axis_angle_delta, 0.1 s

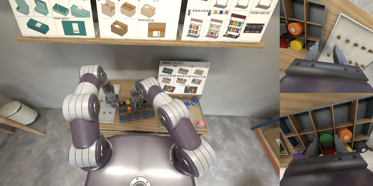R 456 56 899, 0 0 -100, -21 98 0, 50. L 444 235 936, -2 0 -100, -22 98 1, 48. Base. Camera 16 5 1757, 57 2 -82, 4 -100 0

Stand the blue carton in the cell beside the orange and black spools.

right position: 0.0 -0.3 2.7; rotation: 0.92 -0.26 0.30 0.1; gripper: 5.9
left position: 0.0 0.0 0.0; rotation: 0.99 -0.17 0.00 0.1
base: 0.0 0.0 0.0
